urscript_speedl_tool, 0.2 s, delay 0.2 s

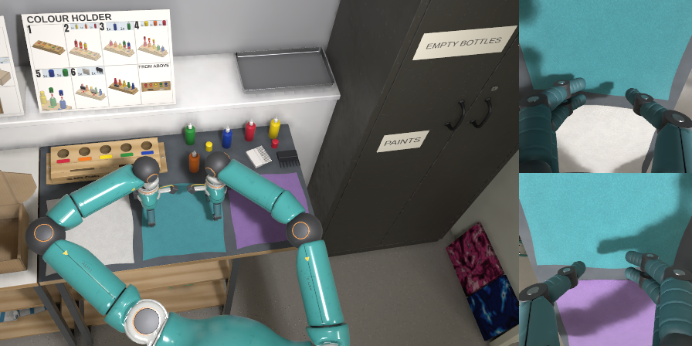R 19 1466 843, -1 100 0, -21 0 98, 50, tips 0 -34 146, 12 33 146, -12 33 146. L -170 1467 810, 0 100 -1, 20 -1 -98, 50, tips 0 34 146, 12 -32 147, -12 -33 147. Base. Camera 1526, 9 83 55, 99 -11 0

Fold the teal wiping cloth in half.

speedl(in_tool([-0.003, -0.002, 0.063, 0.00, 0.00, 0.00]), a=5) # right
rq_move(154) # right
set_thumb([0.000, 0.000, 0.000]) # right
set_index([0.000, 0.000, 0.000]) # right
set_middle([0.000, 0.000, 0.000]) # right
speedl(in_tool([-0.003, -0.007, 0.066, 0.00, 0.00, 0.00]), a=5) # left
rq_move(154) # left
set_thumb([0.000, 0.000, 0.000]) # left
set_index([0.000, 0.000, 0.000]) # left
set_middle([0.000, 0.000, 0.000]) # left
set_base([0.000, 0.000, 0.00])
